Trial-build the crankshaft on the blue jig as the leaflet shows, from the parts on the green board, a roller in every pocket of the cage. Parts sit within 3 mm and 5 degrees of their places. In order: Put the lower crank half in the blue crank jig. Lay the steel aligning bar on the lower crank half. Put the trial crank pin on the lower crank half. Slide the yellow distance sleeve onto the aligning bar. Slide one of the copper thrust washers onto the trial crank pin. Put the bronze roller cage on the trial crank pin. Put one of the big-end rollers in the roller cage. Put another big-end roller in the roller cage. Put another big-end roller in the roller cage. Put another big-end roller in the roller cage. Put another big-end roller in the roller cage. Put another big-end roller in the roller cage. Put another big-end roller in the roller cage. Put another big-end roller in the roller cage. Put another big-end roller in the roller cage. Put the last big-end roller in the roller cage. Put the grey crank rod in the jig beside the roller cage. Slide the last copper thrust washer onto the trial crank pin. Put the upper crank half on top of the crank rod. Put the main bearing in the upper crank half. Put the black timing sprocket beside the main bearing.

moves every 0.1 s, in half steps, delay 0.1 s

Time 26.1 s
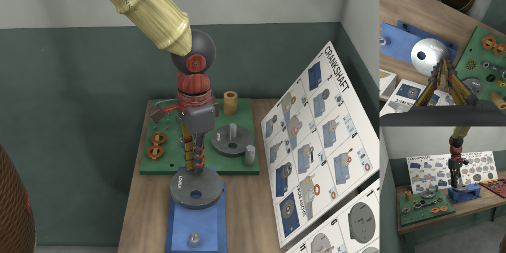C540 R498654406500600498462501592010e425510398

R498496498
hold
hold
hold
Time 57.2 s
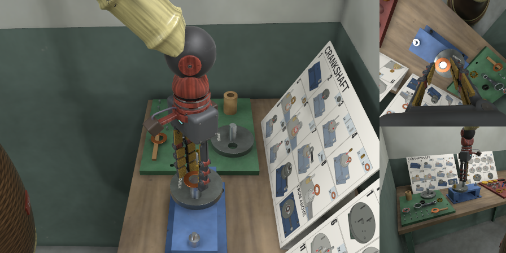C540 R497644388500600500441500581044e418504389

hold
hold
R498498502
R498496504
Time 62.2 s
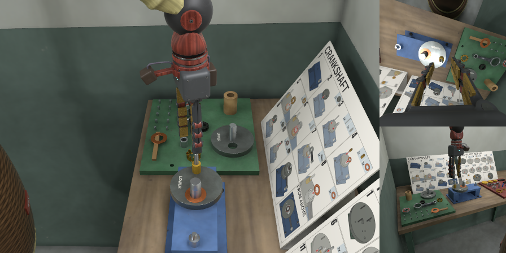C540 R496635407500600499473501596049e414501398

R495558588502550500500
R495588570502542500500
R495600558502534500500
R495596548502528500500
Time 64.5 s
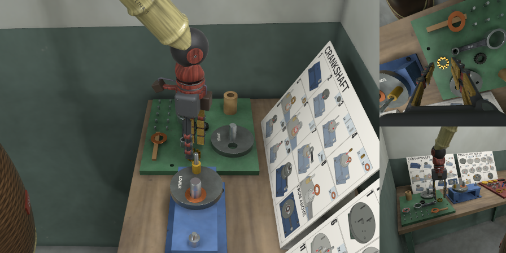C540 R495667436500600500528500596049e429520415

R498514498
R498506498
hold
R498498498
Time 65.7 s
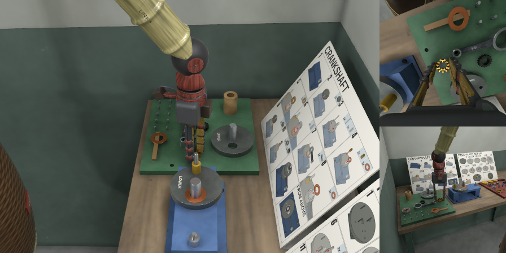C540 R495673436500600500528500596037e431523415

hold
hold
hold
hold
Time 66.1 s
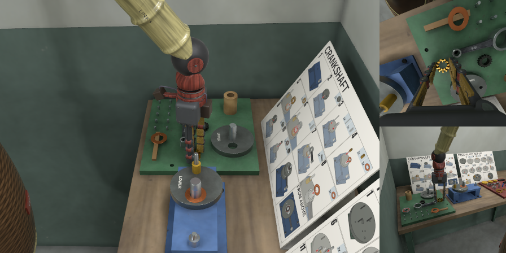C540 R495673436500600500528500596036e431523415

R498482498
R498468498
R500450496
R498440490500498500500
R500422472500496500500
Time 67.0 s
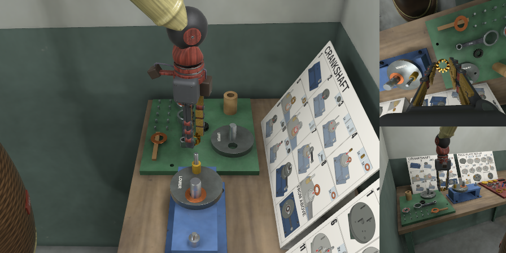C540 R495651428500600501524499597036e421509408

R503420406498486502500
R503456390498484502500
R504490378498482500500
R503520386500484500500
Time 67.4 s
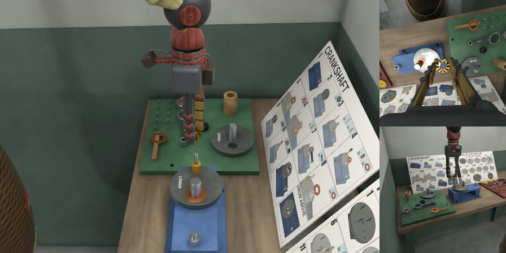C540 R496635410500600500515500599036e414501398

R503532406498486500500
R501536436498490500500
R499528462498494500500
R496514482
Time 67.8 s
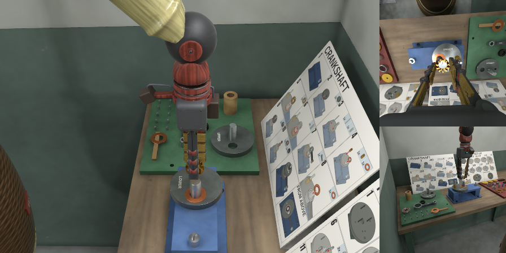C540 R497640390499600501505499600036e417503390

R496502494498498498500
R498496500
hold
hold
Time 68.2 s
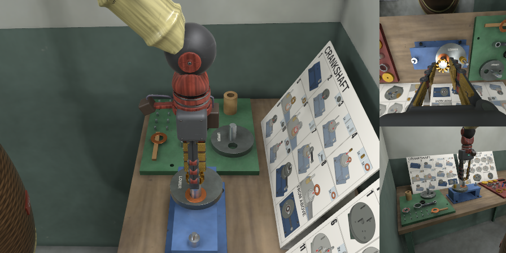C540 R497642388500600500503500600036e418504389

hold
R498498502
R496498504
hold
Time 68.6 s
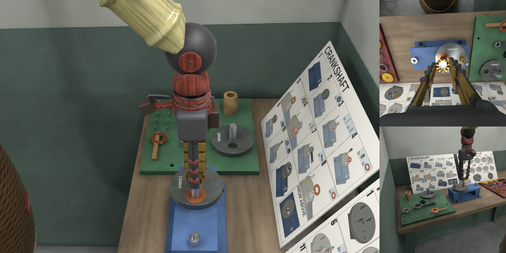C540 R497643388500600500503500600036e418504389

hold
hold
R498498500
R498500500
R498504500
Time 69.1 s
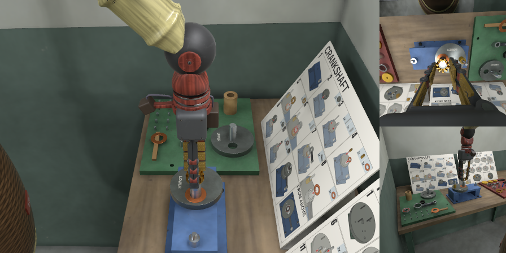C540 R497643388500600500503500600036e418504389

R496506500
R496508500
R498508500
R498508500
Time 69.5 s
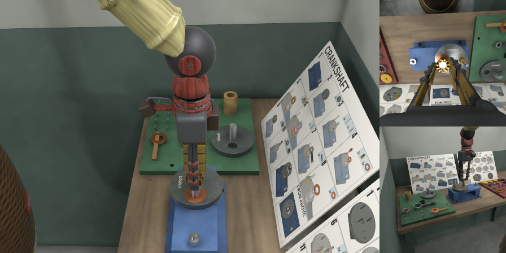C540 R497645388500600500503500600036e419505389

R498508500
R498508500
R498508500
R498506500
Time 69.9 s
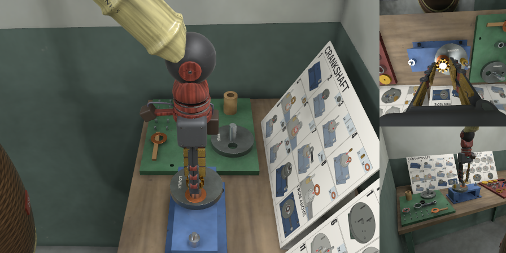C540 R497647388500600500503500600036e420506389

R496508500
R496508502
R498508502
R498508500
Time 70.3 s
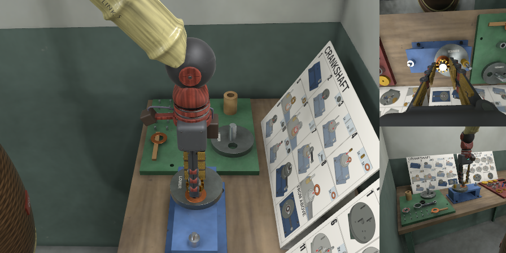C540 R497649388500600500503500600036e421507389

R498508500
R498508500
R498506500
R498508500
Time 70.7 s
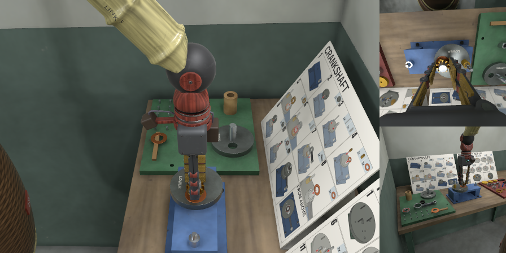C540 R497652388500600500503500600036e422508389

R498508500
R496508500
R496508500
R496506500
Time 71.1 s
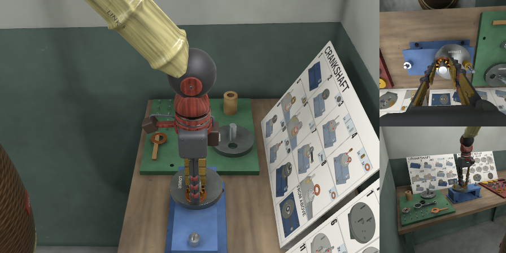C540 R497654388500600500503500600036e423509389

hold
hold
R498500502500500500512
hold
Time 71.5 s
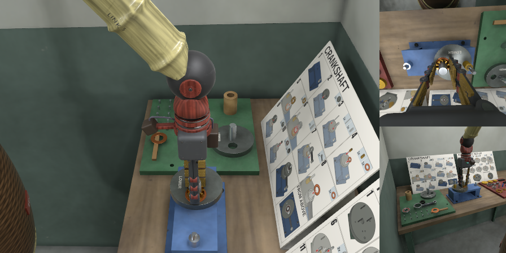C540 R497655388500600500503500600036e424510389

hold
hold
hold
hold
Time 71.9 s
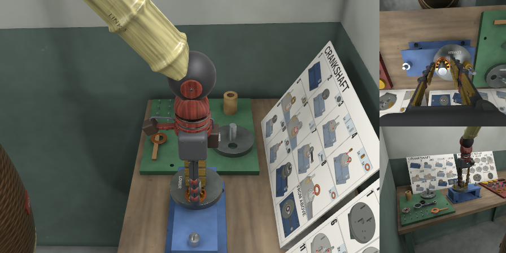C540 R497655389500600500503500600044e424510390

hold
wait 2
R498478500
R498456500
R498436500
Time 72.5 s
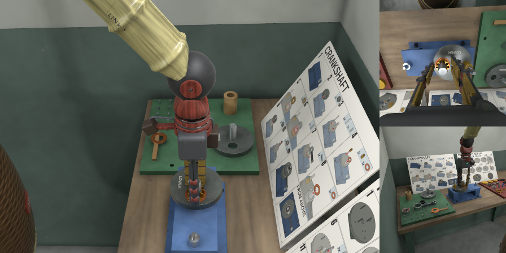C540 R497654389500600500503500600048e423510389

R494428508500496500466
R489428540500482500500
R481436576500468500500
R471458608500454502500
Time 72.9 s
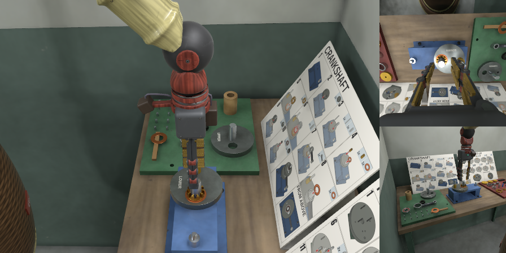C540 R496641391500600500498500600048e416503391

R466478624500448502500
R466502628500446500500
R466522624502448500500
R466542618502448502500
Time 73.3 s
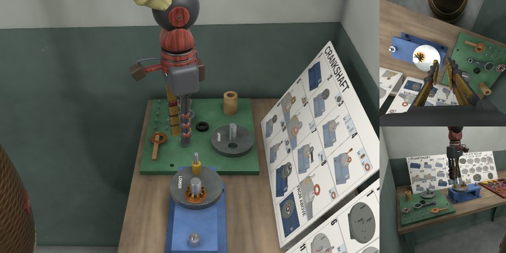C540 R490636415500600499464501593018e411499401

R469554614502450502500
R469564610502450500500
R471564610504452500500
R471564608504452500500
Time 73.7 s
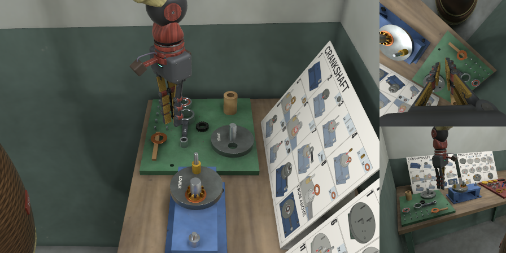C540 R484646439500600498434501575014e413504413

R471564606502452500500
R473562596502456500500
R477554582504464500500
R483540560504474498500
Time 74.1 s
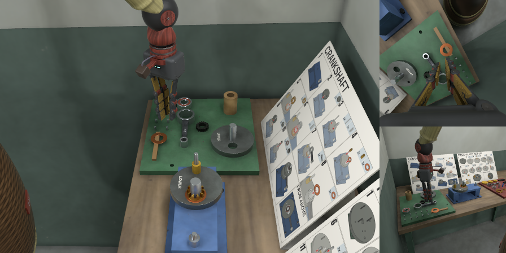C540 R478660461500600498413501549014e417513427

R490526538502482498500
R496512518502490500500
hold
hold
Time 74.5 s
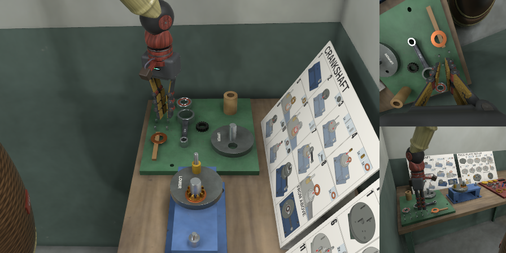C540 R476666471500600499407501536014e418518433

hold
hold
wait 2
R498496496
hold
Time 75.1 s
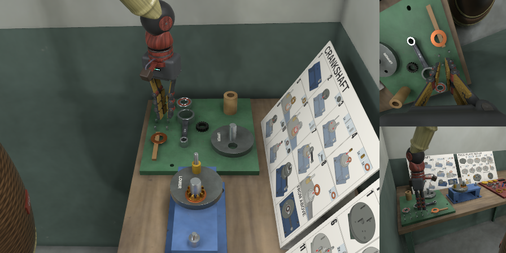C540 R476667471500600499407500536014e418518433

R498496496
hold
hold
R498510498
R498524498
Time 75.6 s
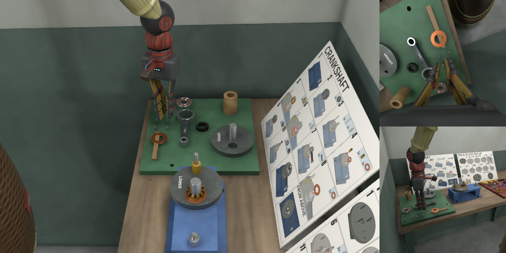C540 R476667471500600500407500536014e418518433

R498528498
R500520498500500498500
R498512498
R496506496
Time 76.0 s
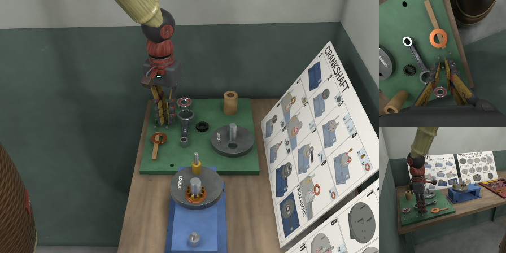C540 R476672471500600499407501536014e420521434

hold
R500498498
R500498498500500500486
hold
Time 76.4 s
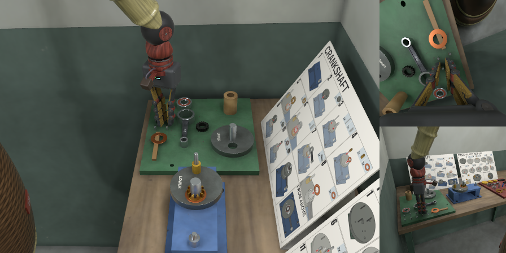C540 R476673471500600499407501536014e420522435

hold
hold
hold
hold
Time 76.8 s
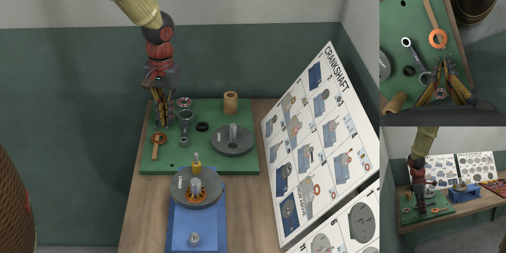C540 R476673471500600499407501536006e420522435

hold
hold
hold
hold
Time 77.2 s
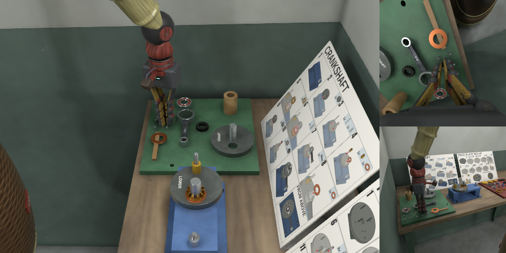C540 R476673471500600499407501536006e420522435

R498476498
R498456494
R502442480502502500500
R503446460502504500500
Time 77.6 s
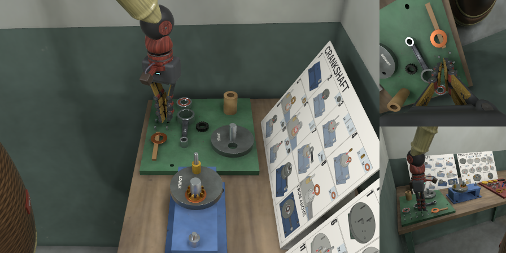C540 R476668470501600499407501536005e419519434

R509450430500508498500
R513454406500512498500
R517454390500514496500
R517456384500514496500
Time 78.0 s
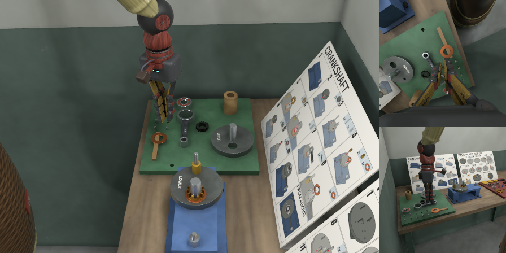C540 R479658455502600501409502542005e415511424

R516456382500514496500
R514460380500514498500
R516460380500514498500
R518464380500514496500
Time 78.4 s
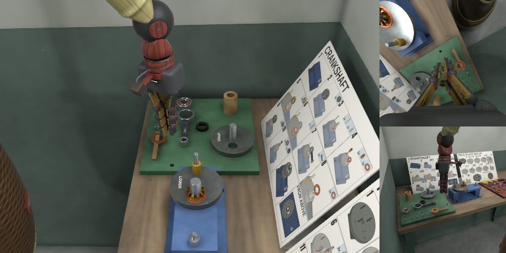C540 R482650431505600502414503551005e411504410

R518464380500514496500
R518468378500514496500
R518470378500514496500
R518478382500514496500
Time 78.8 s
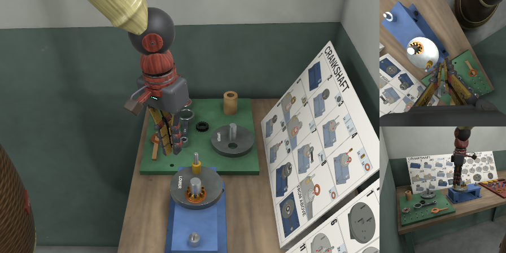C540 R486644407508600503420505559005e408499398

R515494398498512498500
R511516418498510498500
R507528446498508498500
R504528470
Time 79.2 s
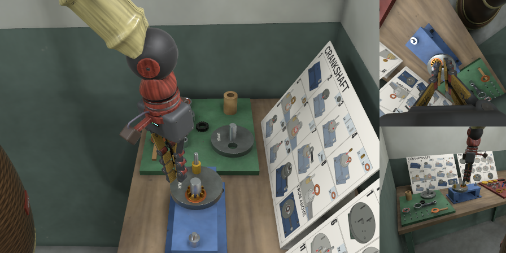C540 R489644387509600503425505566005e409499389

R500516488
hold
R498496500
hold
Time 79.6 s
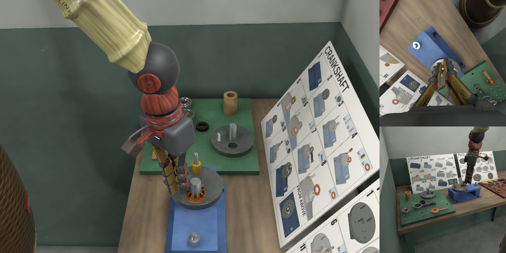C540 R489648385510599502425506566005e411501387

hold
hold
R498498502
hold
R498496502
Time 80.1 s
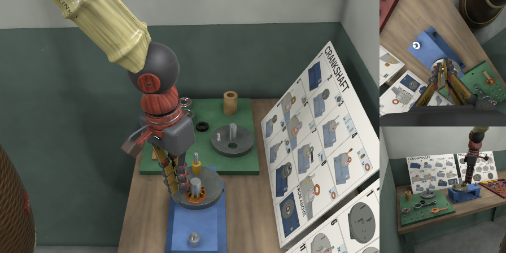C540 R489648385510599502425506566005e411501387

hold
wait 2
R500498502
R502500502
R504502502
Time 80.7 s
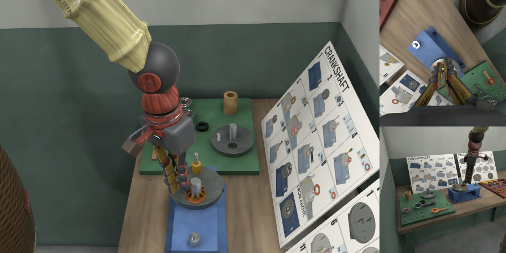C540 R489648385510599502425506566005e411501387

R504502502
R504502502
R502502502
R502502502
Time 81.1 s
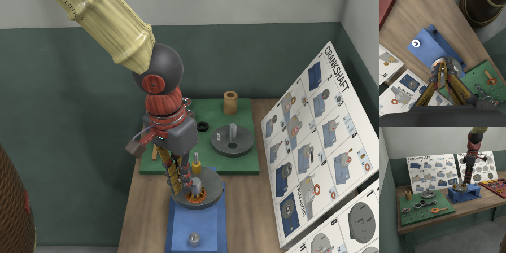C540 R491649386510599502425506566005e413502387

R500502500
R498500500
R496500500
R496500500
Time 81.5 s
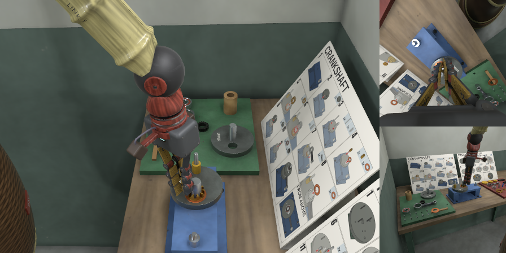C540 R491650386510599502425506566005e414503387

R498502500
R498502500
hold
R498500500
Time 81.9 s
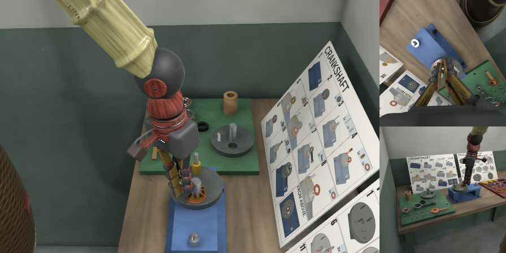C540 R491651386510599502425506566005e414504387

hold
hold
hold
R498496500500502500510
R498496500500502500507
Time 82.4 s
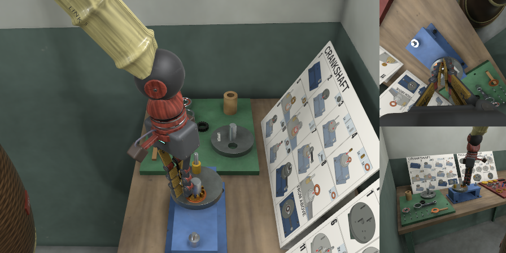C540 R491651386510599502425506566005e414504387

hold
hold
hold
hold
